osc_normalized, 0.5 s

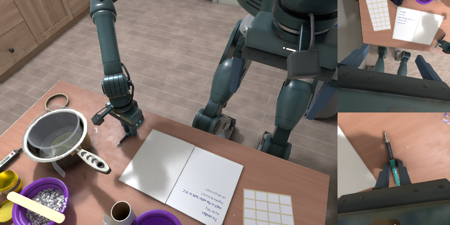R 462 -302 13, 1 0 -100, -8 -100 0, 20. L 475 75 384, 0 0 -100, 0 -100 0, 110. Camera 776 87 680, -51 -37 -78, -51 86 -6

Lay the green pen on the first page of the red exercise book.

[0.001, 0.033, 0.081, 0.000, 0.000, 0.000, 0.86, 0.000, 0.000, 0.000, 0.000, 0.000, 0.000, -1.00]
